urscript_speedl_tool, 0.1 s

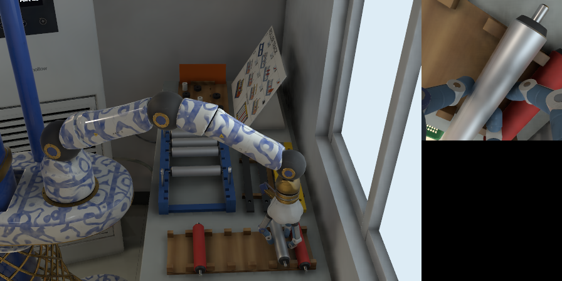R 196 1027 1020, 0 100 1, 100 0 7, 32, tips 0 -29 146, 17 13 144, -17 13 144. Base. Camera 1071, 0 57 82, 100 0 0

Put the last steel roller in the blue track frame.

speedl(in_tool([0.130, -0.099, -0.138, 0.00, 0.00, -0.88]), a=5)
rq_move(224)
set_thumb([0.000, 0.000, 0.000])
set_index([0.000, 0.000, 0.000])
set_middle([0.000, 0.000, 0.000])
set_base([0.000, 0.000, 0.00])
